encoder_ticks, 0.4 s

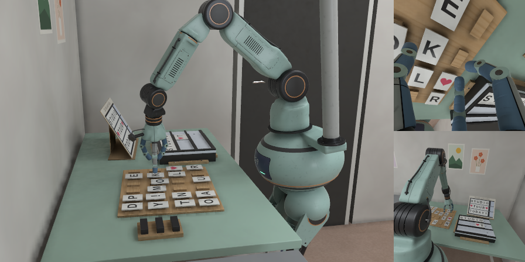R joints -2 36 104 -24 36 115, 478 -44 70, -1 -23 -97, -7 -97 23, 62, tips 0 -79 148, 17 9 147, -17 10 146. Torso joints 290. Base. Camera 612 1329 541, -20 -94 -26, -98 21 0
2030,2459,3235,1780,2457,3361,62,0,-79,148,17,9,147,-17,10,146,290,0,0,2048

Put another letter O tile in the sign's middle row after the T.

2030,2459,3236,1780,2457,3361,48,0,-56,149,17,10,146,-17,10,146,290,0,0,2048
